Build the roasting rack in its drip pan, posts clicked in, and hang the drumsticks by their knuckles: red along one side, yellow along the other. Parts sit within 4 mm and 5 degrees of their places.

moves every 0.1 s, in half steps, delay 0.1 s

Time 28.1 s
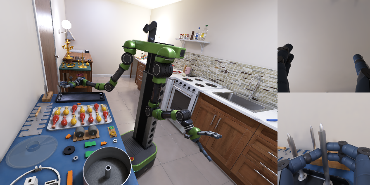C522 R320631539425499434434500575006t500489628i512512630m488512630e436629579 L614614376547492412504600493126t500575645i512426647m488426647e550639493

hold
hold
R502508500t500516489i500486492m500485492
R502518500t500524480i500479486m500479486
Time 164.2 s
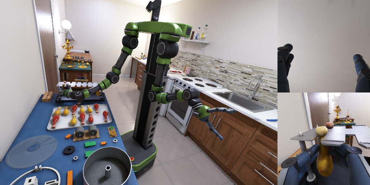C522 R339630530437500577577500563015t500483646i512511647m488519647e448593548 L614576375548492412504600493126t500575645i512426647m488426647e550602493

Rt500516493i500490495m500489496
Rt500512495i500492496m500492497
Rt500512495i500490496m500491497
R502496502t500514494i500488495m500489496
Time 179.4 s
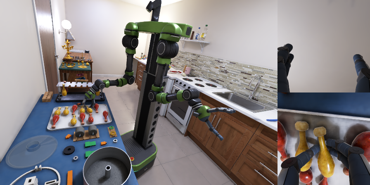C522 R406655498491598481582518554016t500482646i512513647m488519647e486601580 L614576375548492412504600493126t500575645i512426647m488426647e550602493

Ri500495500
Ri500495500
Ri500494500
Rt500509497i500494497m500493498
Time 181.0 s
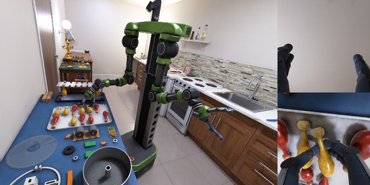C522 R406652498491598481582518554009t500484644i512507646m488515646e486601580 L614576375548492412504600493126t500575645i512426647m488426647e550602493

R469414510529504516500t500521490i500483491m500482492
R459428511539506521500
R453444513543508523500
R449456513545508523500
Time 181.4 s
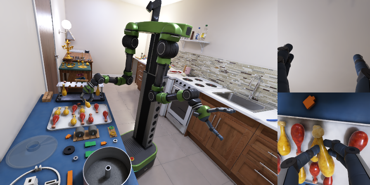C522 R401639500483598497582516555009t500485644i512506646m488515646e482601576 L614576375548492412504600493126t500575645i512426647m488426647e550602493

R449464513544510525500
R449470511544510525500
R449474511544510525500
R449476511546510525500
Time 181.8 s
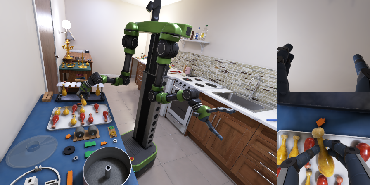C522 R392633502470593522583514554009t500485644i512506646m488515646e475601568 L614576375547492412504600493126t500575645i512426647m488426647e550602493

R449478511546508525500
R447478510546508525500
R449482513547508523500
R449484513545508523500
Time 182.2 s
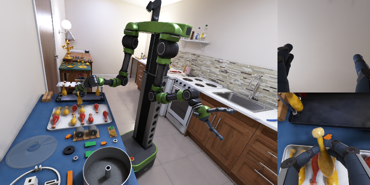C522 R384630504460579546584511553009t500485644i512506646m488515646e470600559 L614576375547492412504600493126t500575645i512426647m488426647e550602493

R449488515547508523500
R449490515547508523500
R449494515547508523500
R449498515547506523500
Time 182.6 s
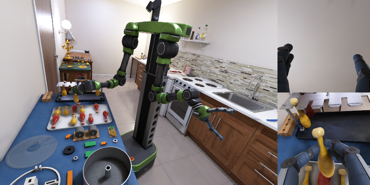C522 R375628506454559566585508551009t500485644i512507646m488515646e464598551 L614576375547492412504600493126t500575645i512426647m488426647e550602493

R449504517547506521500
R451508519547504521500
R451510521547504521500
R450512525547504519500
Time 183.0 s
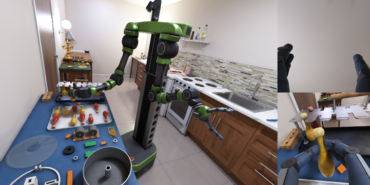C522 R367628509451534580586505550009t500485644i512507646m488515646e459595544 L614576375547492412504600493126t500575645i512426647m488426647e550602493

R452510533545504519500
R451508543543502517500
R457506549535500512500
R464502556524500508500
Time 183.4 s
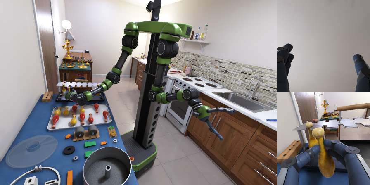C522 R359629514451508587587502549009t500485644i512507646m488515646e451590537 L614576375547492412504600493126t500575645i512426647m488426647e550602493

R477502549
R488500533
hold
hold
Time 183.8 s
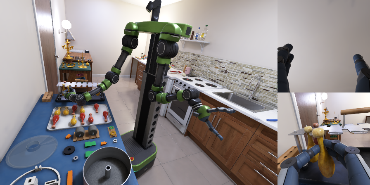C522 R355629521451500587587500549009t500485644i512507646m488515646e449590539 L614576375547492412504600493126t500575645i512426647m488426647e550602493

hold
hold
R501498512496500504500
R501498522491500507500
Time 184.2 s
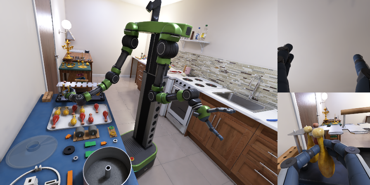C522 R355629521451500587587500549009t500485644i512507646m488515646e449590539 L614576375548492412504600493126t500575645i512426647m488426647e550602493

R498498534491500507500
R493498538493500508500
R489498543
R487498543
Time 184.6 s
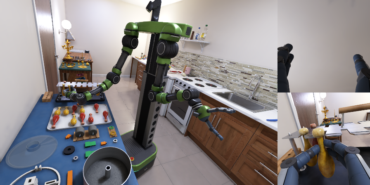C522 R354629526451502587587505549009t500485644i512507646m488515646e450592542 L614576375548492412504600493126t500575645i512426647m488426647e550602493

R487502537
R492506532
R495504522
hold
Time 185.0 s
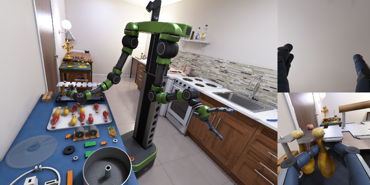C522 R352630531451501587587506549009t500485644i512507646m488515646e451593546 L614576375548492412504600493126t500575645i512426647m488426647e550602493

hold
hold
hold
Rt500513495i500489495m500488495
Rt500502499i500498499m500498499
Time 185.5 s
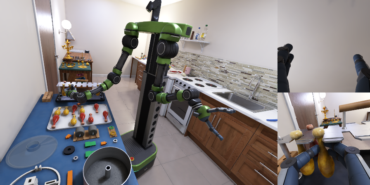C522 R352630532451501587587506549009t500485644i512507646m488515646e451593547 L614576375548492412504600493126t500575645i512426647m488426647e550602493

Rt500499500i500501500m500501500
Rt500498500i500502500m500503500
Rt500497500i500503500m500503500
Rt500494500i500509500m500506500
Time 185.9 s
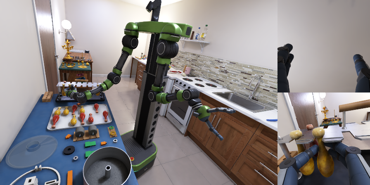C522 R352630532451501587587506549014t500482645i512509646m488517646e451593547 L614576375548492412504600493126t500575645i512426647m488426647e550602493

Rt500492500i500513500
hold
Rt500499500
Rt500502501
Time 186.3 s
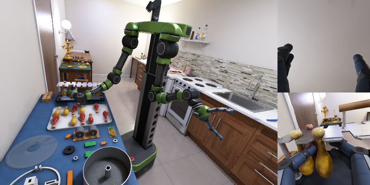C522 R352630532451501587587506549030t500474645i512520646m488522646e451593547 L614576375548492412504600493126t500575645i512426647m488426647e550602493

R504500494t500502501i500502501
R516498473
R527498450498500500500i500501500
R535498430496500498500
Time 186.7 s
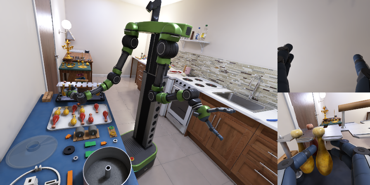C522 R353630530451501587587506549030t500476646i512523647m488523646e451593546 L614576375548492412504600493126t500575645i512426647m488426647e550602493

R541500425490500495500
R545506429477500490500
R546508439465500486500
R545510453457500481500
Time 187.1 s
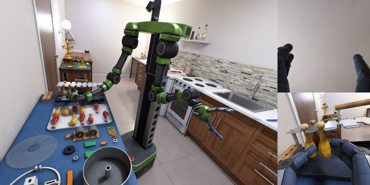C522 R360631518451509587587507549030t500476646i512523646m488523646e452591540 L614576375548492412504600493126t500575645i512426647m488426647e550602493

R543510463453500479500
R540508467451500477500
R540508471451498477500
R540508473451498477500
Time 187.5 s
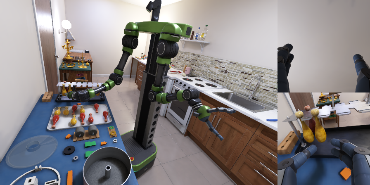C522 R366633512453536581588509547030t500476646i512523646m488523646e456594542 L614576375548492412504600493126t500575645i512426647m488426647e550602493

R540508475451498479500
R540506477451500479500
R540506479453500477500
R540506479453498477500
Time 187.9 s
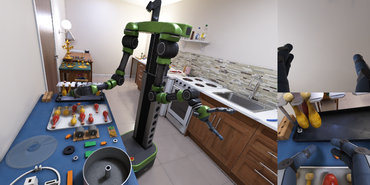C522 R373635507459561567589511545030t500476646i512523646m488523646e461596547 L614576375548492412504600493126t500575645i512426647m488426647e550602493

R539506481453498477500
R539506481451498477500
R539506483451498477500
R539506483451498477500
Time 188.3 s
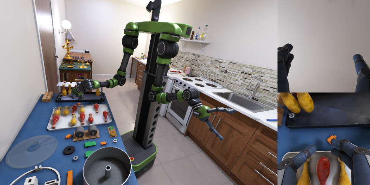C522 R379637503467581548590511543030t500476646i512523646m488523646e464598553 L614576375548492412504600493126t500575645i512426647m488426647e550602493

R539508483453498477500
R539508483453498477500
R539510483453498477500
R539510483451500477500
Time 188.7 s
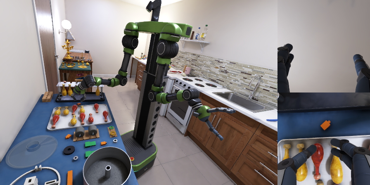C522 R386639499478594525590510542030t500476646i512523646m488523646e467600559 L614576375548492412504600493126t500575645i512426647m488426647e550602493

R539512485453500477500
R537512486455500479500
R533512488461498481500
R527510492467500486500
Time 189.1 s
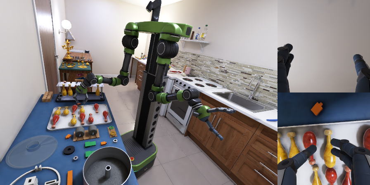C522 R392641496490599500591509540030t500476646i512523646m488523646e471601565 L614576375548492412504600493126t500575645i512426647m488426647e550602493

R520508493477500488500
R512504497486500493500
hold
hold
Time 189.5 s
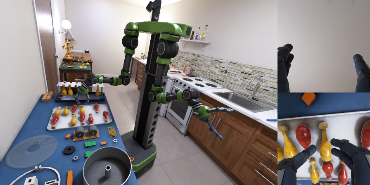C522 R395642494496599488592509539030t500476646i512523646m488523646e474601568 L614576375548492412504600493126t500575645i512426647m488426647e550602493

hold
R502516504t500502500i500498500m500498500
R502532504t500506498i500496499m500496499
R502550502500498500500t500502500i500498500m500499500
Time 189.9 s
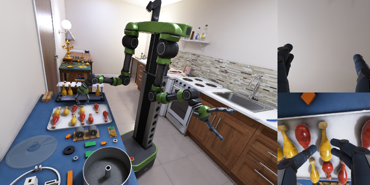C522 R395644494496599487592509539028t500477646i512522646m488522646e474601568 L614576375547492412504600493126t500575645i512426647m488426647e550602493

R500556500t500508498i500495499m500495499
R500552500t500498501i500501501m500501501
R500544500
R500528500i500502501
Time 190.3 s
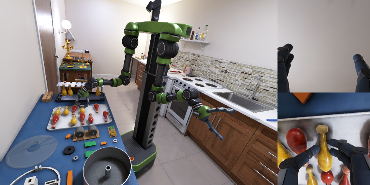C522 R395652494496599487591508540021t500481645i512520646m488519646e475601569 L614576375548492412504600493126t500575645i512426647m488426647e550602493

hold
hold
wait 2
Rt500505500i500494500m500495500
hold
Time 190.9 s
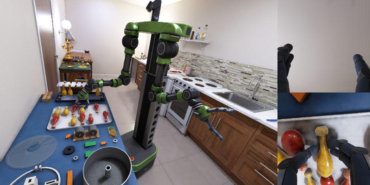C522 R395655494496599487591509540026t500478646i512521647m488521647e475601569 L614576375548492412504600493126t500575645i512426647m488426647e550602493

Rt500505500i500494500m500495500
Rt500505500i500494500m500494500
Rt500501500i500494500m500499500
Ri500494499
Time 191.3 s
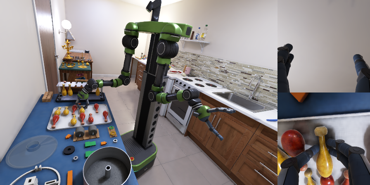C522 R395655494496599487591509540016t500483646i512514647m488517647e475601569 L614576375548492412504600493126t500575645i512426647m488426647e550602493

Rt500502499i500499499m500497499
Rt500512496i500494498m500490497
Rt500520491i500488495m500484494
Rt500525487i500482491m500479491
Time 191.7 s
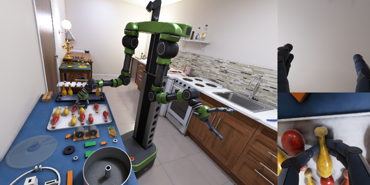C522 R395655494496599487591509540013t500484646i512511647m488516647e475601569 L614576375548492412504600493126t500575645i512426647m488426647e550602493

Rt500523488i500482491
hold
hold
R500472502
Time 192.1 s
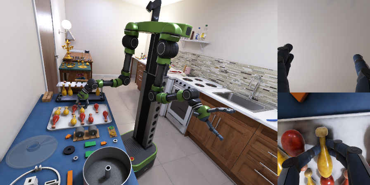C522 R395655494496599487591509540009t500486644i512510646m488515647e475601569 L614576375548492412504600493126t500575645i512426647m488426647e550602493

R500446502
R491424511512500505500
R481418521524500508500
R470428530537502513500
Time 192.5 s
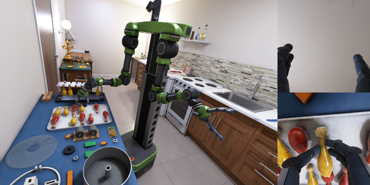C522 R395649494496599488591509540009t500486644i512510646m488515647e474601568 L614576375548492412504600493126t500575645i512426647m488426647e550602493

R464440536543504515500
R461450538547504515500
R459456537549504515500
R462462536549504515500
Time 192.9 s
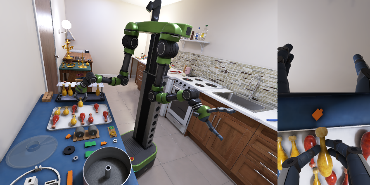C522 R389638500488599510591507540009t500486644i512510646m488515647e470601563 L614576375548492412504600493126t500575645i512426647m488426647e550602493

R462466534549504515500
R464470532549504517500
R464474530549504517500
R466478528549504517500
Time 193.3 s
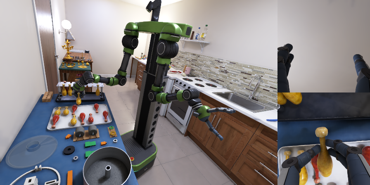C522 R383633506481591536592504539009t500486644i512510646m488515647e465599557 L614576375547492412504600493126t500575645i512426647m488426647e550602493

R468482526549504517500
R470486524549504517500
R472490522549504517500
R475494518549504517500
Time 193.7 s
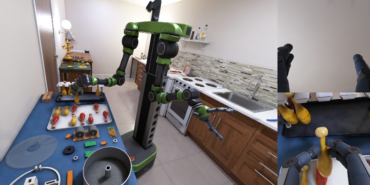C522 R377630510474576560592502538009t500486644i512510646m488515647e461597551 L614576375547492412504600493126t500575645i512426647m488426647e550602493

R477496516549504517500
R479500517549504517500t500521490m500479491
R483504517547504519500
R485506517547502519500
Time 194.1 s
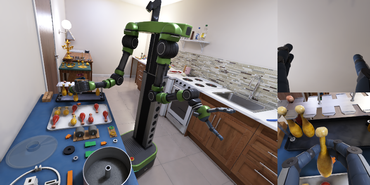C522 R373628513470554578593500536009t500486644i512510646m488515647e458595545 L614576375547492412504600493126t500575645i512426647m488426647e550602493

R487508517547502519500
R487508519549502517500
R489506521547502517500
R488504527545502515500
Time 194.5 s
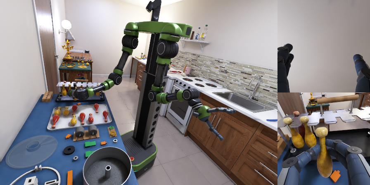C522 R370629516467528590594501534009t500486644i512510646m488515647e455592540 L614576375547492412504600493126t500575645i512426647m488426647e550602493

R488502533539502515500
R487500543529502510500
R485500547518500505500
R489500537508500503500
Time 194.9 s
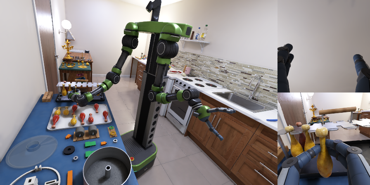C522 R368629521467504594594500533009t500486644i512510646m488515647e451589536 L614576375547492412504600493126t500575645i512426647m488426647e550602493

R494500524
hold
hold
R500498502
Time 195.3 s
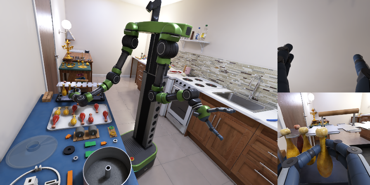C522 R367629525467500594594500533009t500486644i512510646m488515647e451590539 L614576375548492412504600493126t500575645i512426647m488426647e550602493

hold
R497498510
R492498526498500502500
R487496539
